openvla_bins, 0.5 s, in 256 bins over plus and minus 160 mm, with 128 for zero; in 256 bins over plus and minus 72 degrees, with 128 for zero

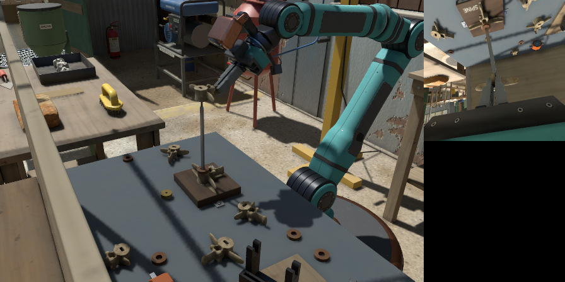R 22 -133 910, -66 75 -3, 49 40 -78, 6. Camera 579, 0 -89 -46

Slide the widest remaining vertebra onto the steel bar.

128 132 130 128 128 128 0
